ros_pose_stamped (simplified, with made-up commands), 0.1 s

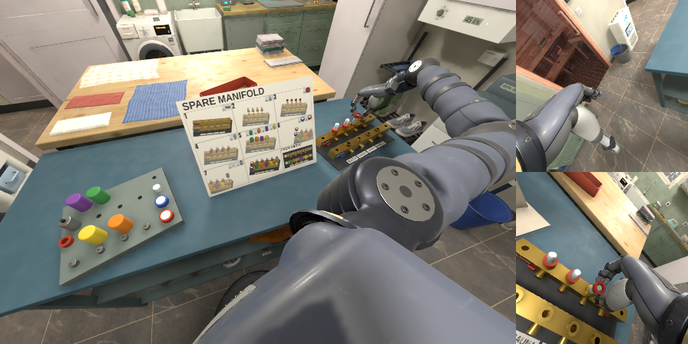R 245 -787 104, 0 0 -100, 98 -20 0, 19, tips 13 29 124, 24 62 125, 6 64 125, -10 43 56, -22 42 51. L 297 558 239, 0 0 -100, -88 -48 0, 96, tips 15 12 123, 21 -106 124, 4 -106 125, -13 -107 122, -28 -104 102. Base. Head -45 52. Camera 102 -53 521, 43 -43 -79, -71 -70 0
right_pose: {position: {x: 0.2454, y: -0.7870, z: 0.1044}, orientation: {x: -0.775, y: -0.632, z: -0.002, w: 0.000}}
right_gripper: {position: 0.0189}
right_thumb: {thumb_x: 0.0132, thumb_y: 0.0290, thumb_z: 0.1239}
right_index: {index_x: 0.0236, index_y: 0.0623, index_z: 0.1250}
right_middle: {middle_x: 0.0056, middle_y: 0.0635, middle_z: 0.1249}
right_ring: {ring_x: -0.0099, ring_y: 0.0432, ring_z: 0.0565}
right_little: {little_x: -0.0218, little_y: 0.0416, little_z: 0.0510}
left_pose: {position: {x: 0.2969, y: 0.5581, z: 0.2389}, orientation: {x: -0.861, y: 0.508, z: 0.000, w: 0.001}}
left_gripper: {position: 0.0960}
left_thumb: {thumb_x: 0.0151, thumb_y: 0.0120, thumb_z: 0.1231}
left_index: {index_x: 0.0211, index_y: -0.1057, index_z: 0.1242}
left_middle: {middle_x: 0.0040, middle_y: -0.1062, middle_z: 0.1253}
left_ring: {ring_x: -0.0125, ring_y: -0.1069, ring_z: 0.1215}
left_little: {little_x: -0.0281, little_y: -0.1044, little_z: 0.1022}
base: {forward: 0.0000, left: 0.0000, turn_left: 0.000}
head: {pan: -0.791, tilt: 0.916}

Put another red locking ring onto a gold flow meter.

right_pose: {position: {x: 0.2454, y: -0.7871, z: 0.0993}, orientation: {x: -0.775, y: -0.632, z: -0.002, w: 0.001}}
right_gripper: {position: 0.0040}
right_thumb: {thumb_x: 0.0161, thumb_y: 0.0543, thumb_z: 0.1151}
right_index: {index_x: 0.0215, index_y: 0.0505, index_z: 0.1210}
right_middle: {middle_x: 0.0051, middle_y: 0.0507, middle_z: 0.1199}
right_ring: {ring_x: -0.0108, ring_y: 0.0432, ring_z: 0.0560}
right_little: {little_x: -0.0214, little_y: 0.0415, little_z: 0.0512}
left_pose: {position: {x: 0.2970, y: 0.5577, z: 0.2390}, orientation: {x: -0.861, y: 0.508, z: 0.000, w: 0.002}}
